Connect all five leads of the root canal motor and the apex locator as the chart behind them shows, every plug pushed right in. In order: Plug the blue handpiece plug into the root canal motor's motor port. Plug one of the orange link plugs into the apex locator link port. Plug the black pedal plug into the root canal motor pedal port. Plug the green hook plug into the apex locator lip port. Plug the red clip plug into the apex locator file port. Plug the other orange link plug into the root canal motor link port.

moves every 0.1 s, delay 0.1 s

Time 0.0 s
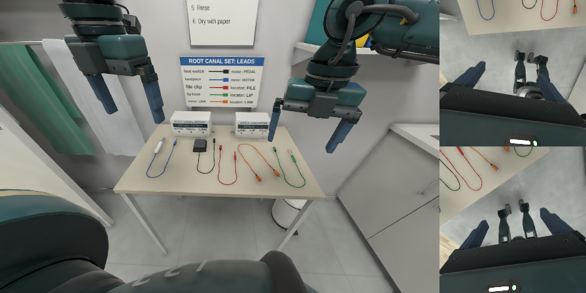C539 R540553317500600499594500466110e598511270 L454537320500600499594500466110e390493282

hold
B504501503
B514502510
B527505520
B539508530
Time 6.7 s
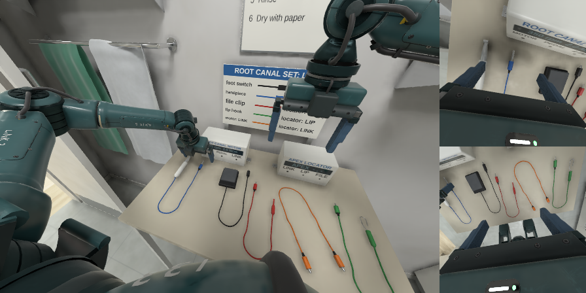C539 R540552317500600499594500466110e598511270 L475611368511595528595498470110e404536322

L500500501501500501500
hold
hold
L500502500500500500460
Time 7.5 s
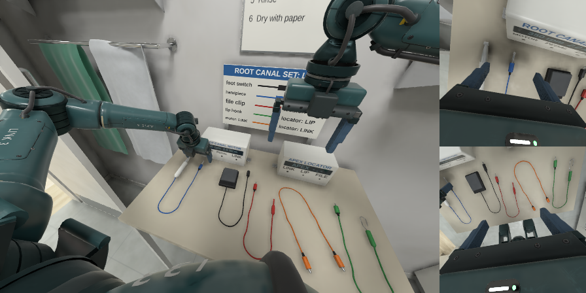C539 R540553317500600499594500466110e598511270 L475613368510595529595500469084e405536323

L500504501500500500460
L500504501500500500460
L500505500
L500505500500501499500
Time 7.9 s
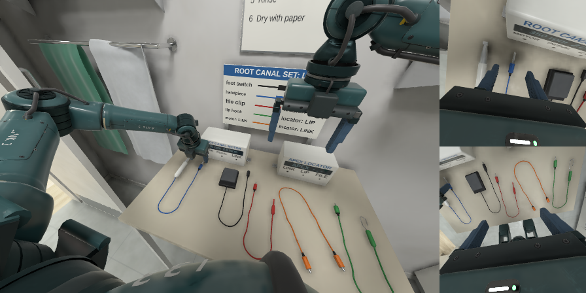C539 R540553317500600499594500466110e598511270 L475614369510595529595500469048e406537323

L500505500
L500506500
L500509501
L500518501
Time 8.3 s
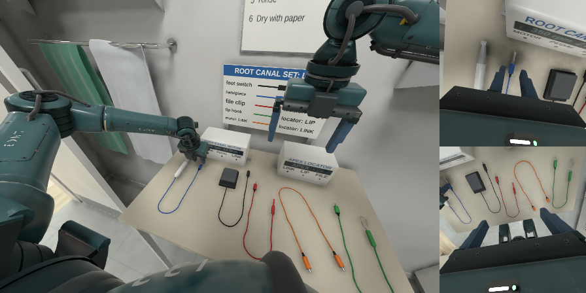C539 R540552317500600499594500466110e598511270 L475617369511595529595499468031e406538323

L500525500
L500522500
L500514500
L500507500
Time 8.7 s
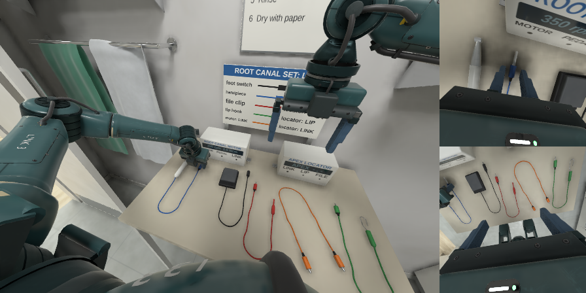C539 R540553317500600499594500466110e598511270 L475625369510595529595499468031e408542325

hold
hold
L500501500500500500470
hold
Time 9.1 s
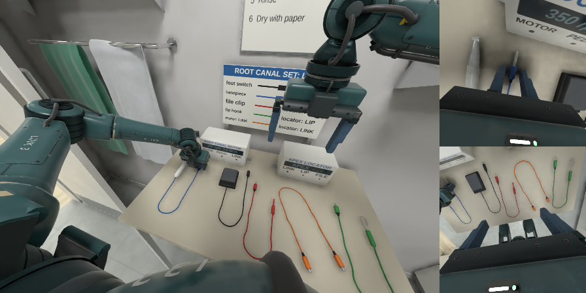C539 R540553317500600500594500466110e598511270 L475627369511595529595499469030e408542325

hold
hold
hold
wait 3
R503505497501507500460 L499494500
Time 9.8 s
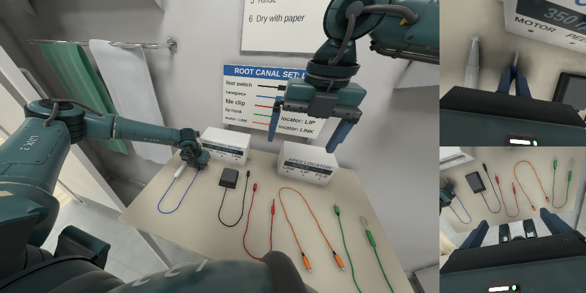C539 R540553317500600499594500466110e598511270 L475627369511595529595499468012e408542325

R507511494501515499460 L500486499
R511518490502523499460 L507478495500501500500
R515523487503529498460 L512477491e503487501
R516525486503532498460 L514487497
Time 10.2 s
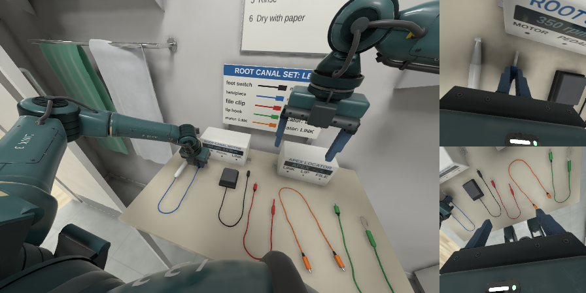C539 R543557315501600501585500447089e601512267 L476622368511595529595499468012e407540324

R516525486503533498460e513501486 L513500505500501500500
R516525485502533497460e511500487 L508505509
R517525485502533497468e509501489 L504503507
R517525484501534497500e508502491 L501501504
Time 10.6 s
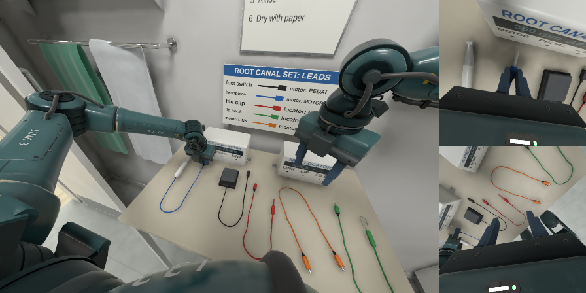C539 R550568309507600504549500413053e607512261 L481619369511595529594499467012e411539326

R517525484501534497500
R516525484500534496500
R516525484499534496500
R516525484499533496500
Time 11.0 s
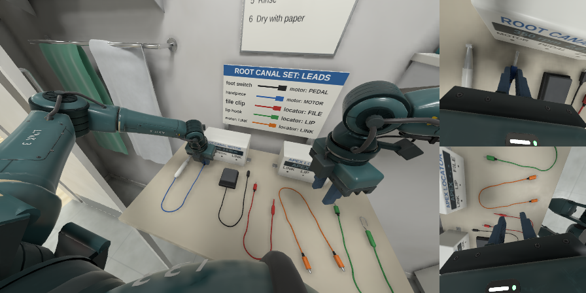C539 R558581301514599499493500400030e611515257 L482620370511595529594499467012e412539327

R516526483499533497500e506506494
R516525483499534497500e506506494
R515524484498534496500e507508495
R515525483497533497500e507511495
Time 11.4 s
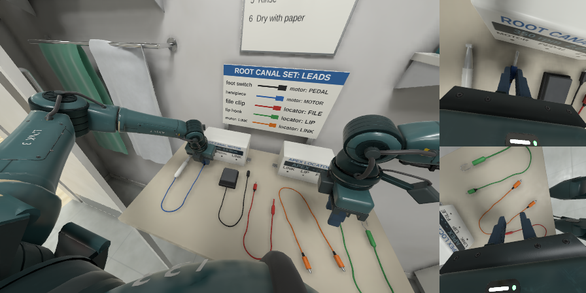C539 R564591294516598491451500413030e614517255 L482620370511595529594499467012e412539326

R515526483497533498500e508511492 L500500500
R514525483497534498500e510513490
R514525483497534498500e510514489
R513524484496532498500
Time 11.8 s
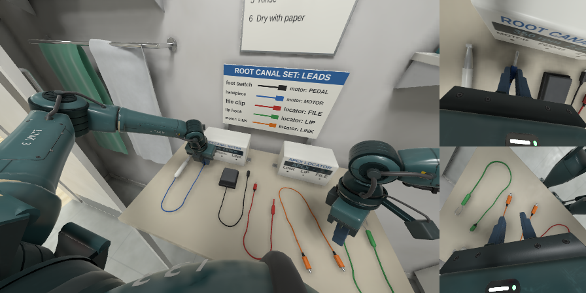C539 R571602287512597478414499449030e617522252 L482619370511595529594499467012e412539326

R512522485496530499500
R509517489498523499500e510516486
R506511493499515499500e508516489
R503505497499507500500e505510493
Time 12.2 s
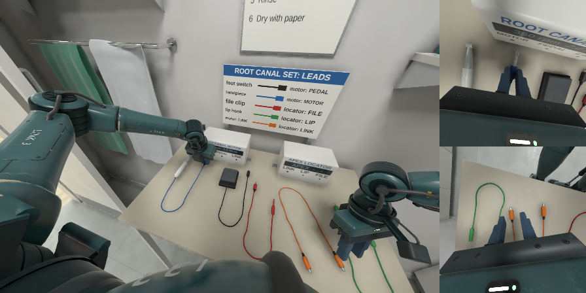C539 R576612281503595470401500490030e622529246 L482620370511595529594499467012e412539326

R501502499
R500500500500500500500
hold
hold
hold
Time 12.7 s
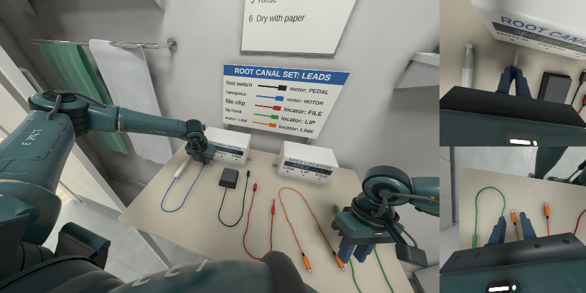C539 R577613280501595469400500496030e623532244 L482619370511595529594499467012e412539327

L498500502
L495500507
L494501510
L496501510
L498500509501499500500
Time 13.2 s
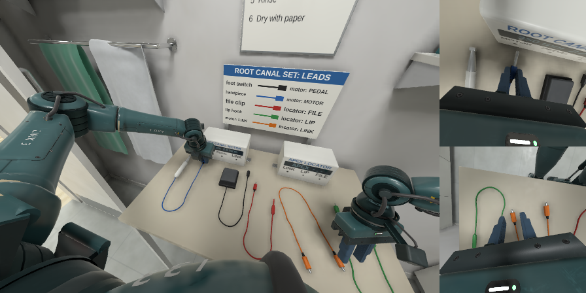C539 R577613280501595470400500496030e623532244 L480620372511595529594499467012e411539326

L500500508
L502500508
L504500509
L504500511
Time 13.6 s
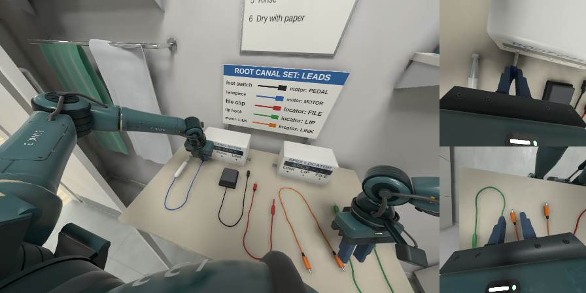C539 R577613280501595470400500496030e623532244 L480620376511595530595499468012e413539327

L504500511
L504500512
L504500512
L504500513502501499500
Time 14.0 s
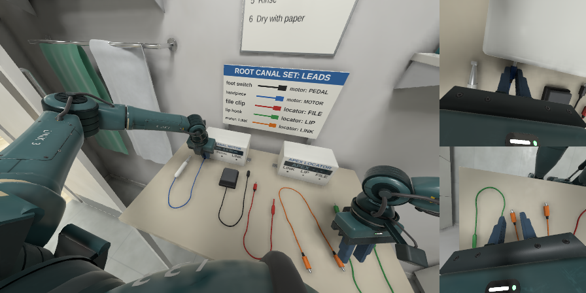C539 R577613280501595470400500496030e623532245 L482620380511595529595499468012e416540328

L505501514503501499500
L504500511
hold
L503500508502500499500
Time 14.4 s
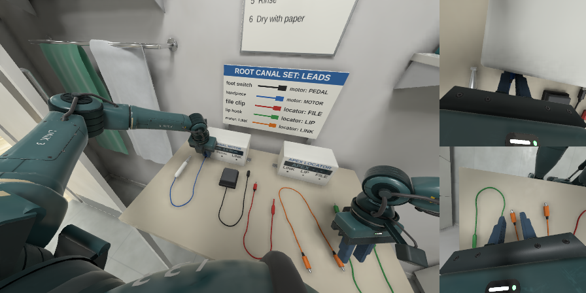C539 R577613280501595470400500496030e623532245 L483620383511595530594499467012e418541330

hold
hold
L501500503501500499500
L500500499500500500500
L499500498
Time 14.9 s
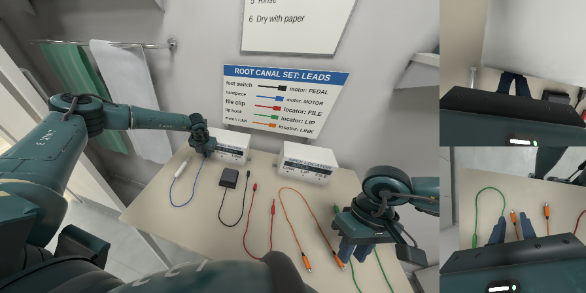C539 R577613280501595469400500496030e623532244 L482620382511595530595499467012e417540329

hold
hold
R501510502500501500496 L500500498500500500518
R502520504
R502527504500501500500
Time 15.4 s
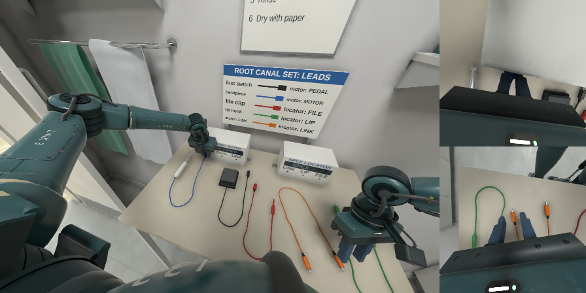C539 R577615280501595469400500497029e623532245 L482620382511595530594499467016e417541329

R501528503
R501522501
R500513500
R500506500
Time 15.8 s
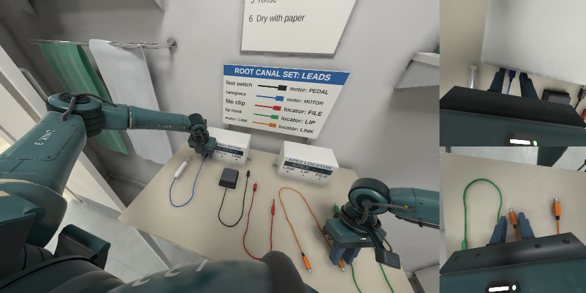C539 R578626282500595469400500498026e622538249 L482620381511595530594499467030e417540329

hold
hold
R500502501500500500474
hold
